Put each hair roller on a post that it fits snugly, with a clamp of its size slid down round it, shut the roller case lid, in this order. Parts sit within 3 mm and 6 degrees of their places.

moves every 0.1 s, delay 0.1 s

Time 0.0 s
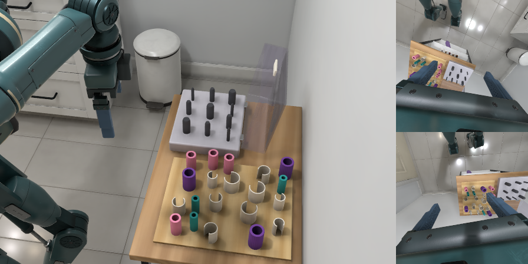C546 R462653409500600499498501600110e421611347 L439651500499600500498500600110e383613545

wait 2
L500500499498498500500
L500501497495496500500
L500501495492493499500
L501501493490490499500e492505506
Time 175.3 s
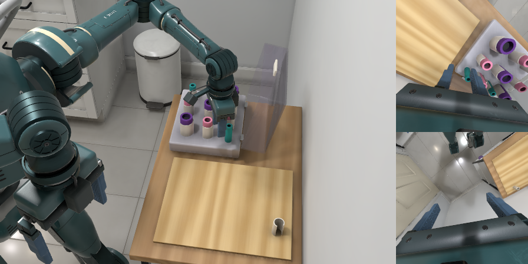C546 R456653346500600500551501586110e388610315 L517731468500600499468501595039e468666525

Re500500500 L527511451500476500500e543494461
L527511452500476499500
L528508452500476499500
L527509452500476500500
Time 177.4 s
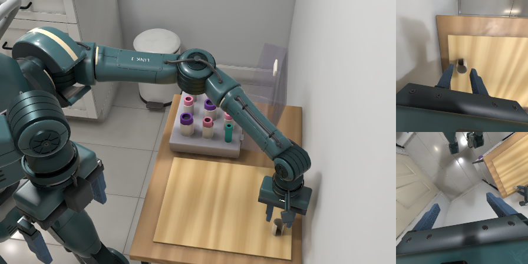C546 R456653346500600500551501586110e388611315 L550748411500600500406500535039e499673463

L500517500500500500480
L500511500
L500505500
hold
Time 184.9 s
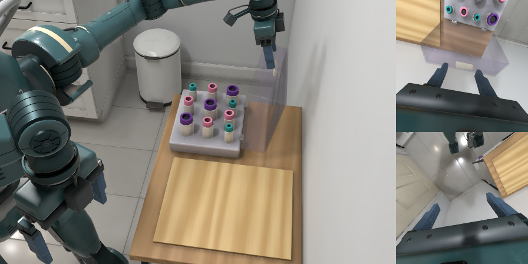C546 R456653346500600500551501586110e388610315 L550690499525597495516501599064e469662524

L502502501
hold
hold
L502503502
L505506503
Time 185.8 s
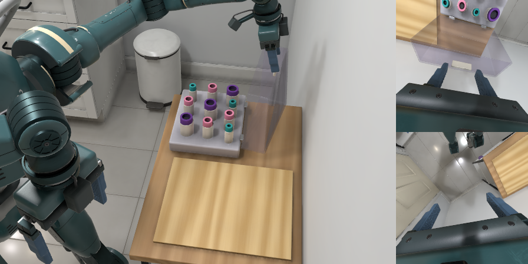C546 R456653346500600500551501586110e388610315 L553695500525597496515500599064e469663524

L502510500
L501505500
hold
L501501501
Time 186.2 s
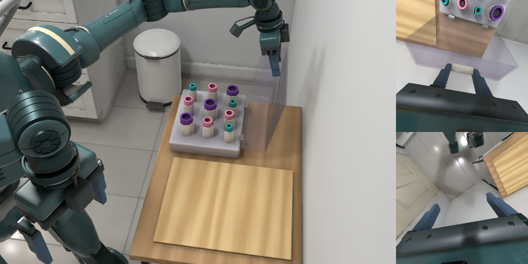C546 R456653346500600500551501586110e388610315 L553698499525597496516500599050e469663524

hold
L501501501500500500493
L501501501500500500504
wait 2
L499501501
L496500502
L488498503
L479496504
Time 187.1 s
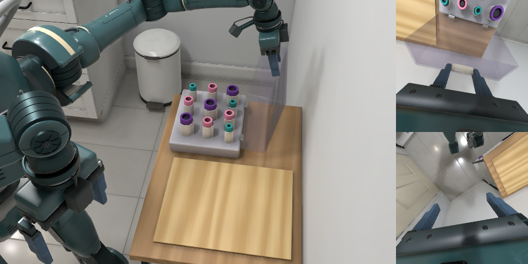C546 R456653346499600500551501586110e388610315 L551698500526596496515500599050e467663525

L468495506
L459496507
L453500508500500502500
L450503509501500503500
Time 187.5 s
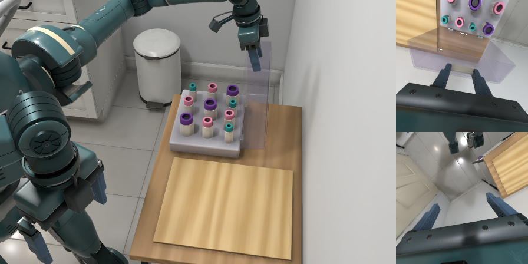C546 R456653346499600500551501586110e388610315 L535696502526596496516500599050e454663533

L449509509501500505500e461505515
Re500502501 L450513509501500505500e461506512
Re500499500 L451518509501500505500e459505510
L453522508501500505500e459503507
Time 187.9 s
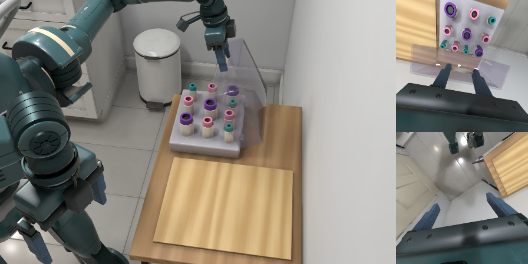C546 R456653346500600500551500586110e388610315 L514700505521598496515500599050e436666539

L456526508501500505500e459501505
L458530508501500505500e460502502
L462534507501500505500e465503500
L465536507501500505500e469501498
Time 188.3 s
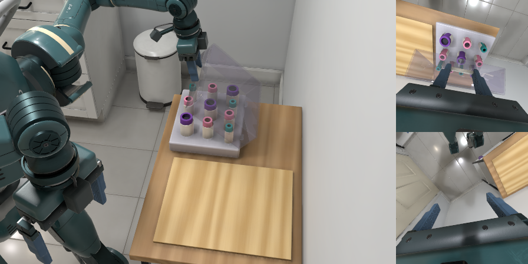C546 R456653346500600500551500586110e388610315 L496713508516599497515501599050e419667540

L469539506501500505500e473499498
L473540505501500505500e480499497
L479536504501500504500e487501498
L484531504501500503500e494500498
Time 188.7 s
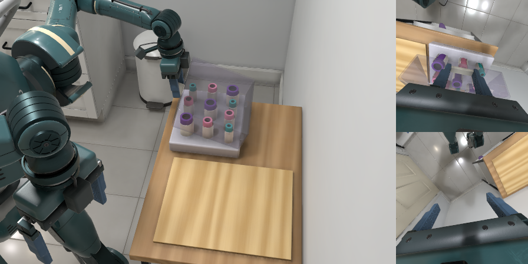C546 R456653346500600500551501586110e388609315 L485730509511599498515501599050e409667539

L488526503501500503500
L491521503
L493516502
L494512502
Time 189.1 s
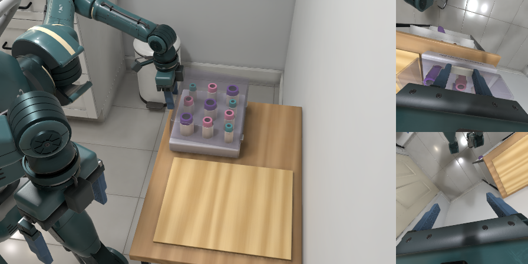C546 R456653346499600500551501586110e388609315 L482739510510599498516501599050e408667539

L495510502
L495508502
L496507502
L496506502501500502516
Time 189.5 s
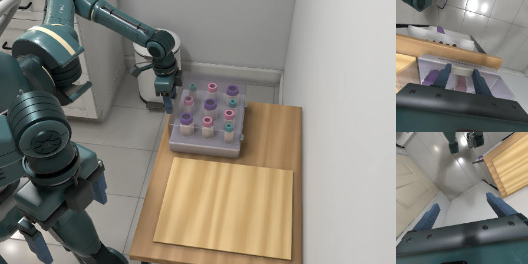C546 R456653346499600500551501586110e388609315 L481743510510599498515500599050e408667539

hold
L497505501
hold
hold
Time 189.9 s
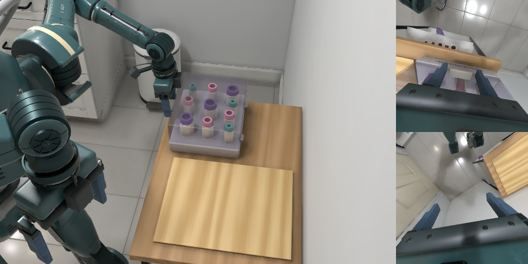C546 R456653346499600500551501586110e388609315 L480745510508600499515500599066e409667539

L500499500
hold
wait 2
L500497500e496503500
L499492500
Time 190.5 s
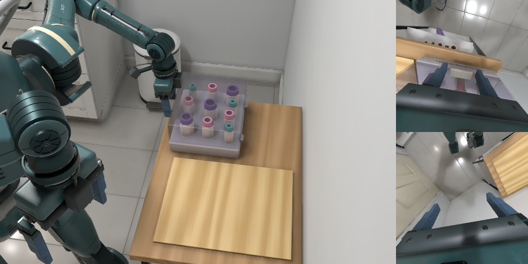C546 R456653346499600500551501586110e388610315 L480744510508600499515500599066e408667539

L498481499
L496470498
L493461493e487496498
L490455488e488497498
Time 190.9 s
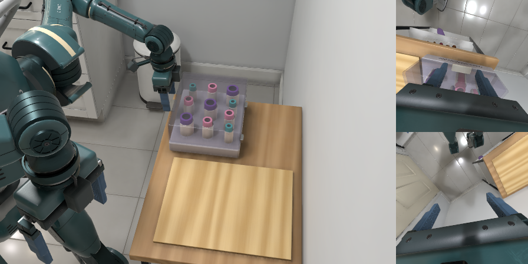C546 R456653346499600500551501586110e388610315 L478734509508600499516500599066e404666538

L489456483e493496499
L488461480e497497500
L490469482
L492478486
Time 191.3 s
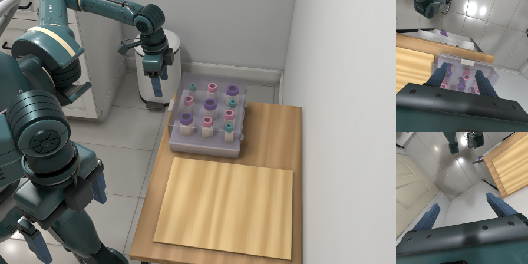C546 R456653346499600500551501586110e388609315 L474716502509600499516500599066e402664538

L496487491
L498494496
hold
L500500500
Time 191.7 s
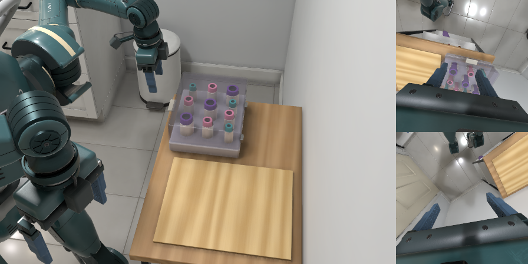C546 R456653346499600500551501586110e388610315 L472711499508600499516500599066e402664538

hold
hold
hold
hold
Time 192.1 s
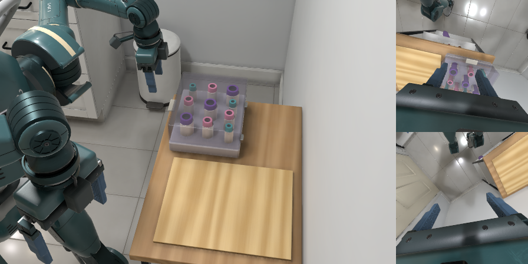C546 R456653346499600500551501586110e388610315 L472711499508600499516500599066e403664538

hold
hold
hold
hold
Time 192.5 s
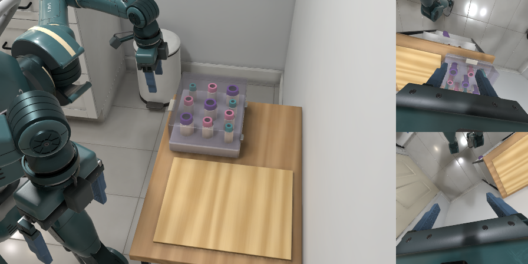C546 R456653346500600500551501586110e388610315 L472711499508600499516500599066e403664538

done
